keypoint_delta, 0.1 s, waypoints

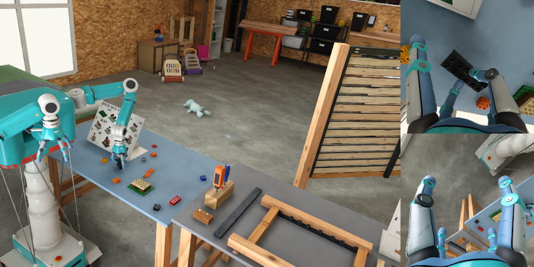R -528 707 1098, 0 100 0, 54 0 84, 126, tips 0 -73 123, 72 0 123, 0 72 123, -72 0 123. L -394 1075 1632, 0 100 0, 87 0 49, 18, tips 0 13 123, 86 0 117, 0 -18 123, -83 0 119. Base. Camera 1129, 5 45 89, 99 -10 0

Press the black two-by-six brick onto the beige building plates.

R501500500499501500499500499 L500471500487500494512500508t500491495i498500501m500514493r497500498 B500500500
